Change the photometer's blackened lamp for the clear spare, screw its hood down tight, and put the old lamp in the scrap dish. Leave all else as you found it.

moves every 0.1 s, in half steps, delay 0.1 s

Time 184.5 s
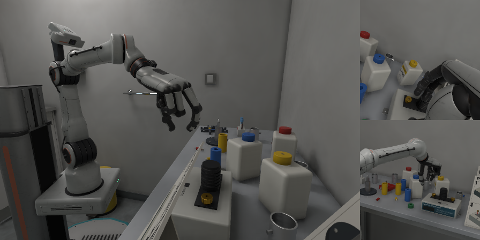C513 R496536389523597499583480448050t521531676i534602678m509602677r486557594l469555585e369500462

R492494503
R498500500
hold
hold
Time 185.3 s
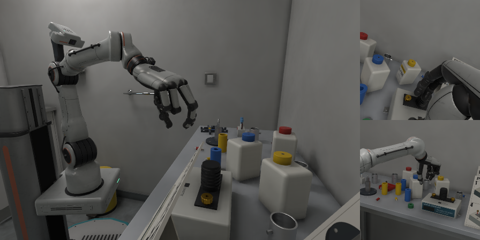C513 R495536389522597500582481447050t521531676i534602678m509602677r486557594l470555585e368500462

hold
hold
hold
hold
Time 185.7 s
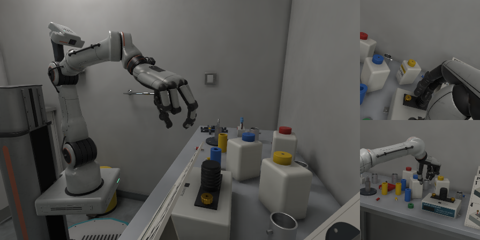C513 R495536389522597500582481447050t521531676i534602678m509602677r486557594l470555585e368500462

done
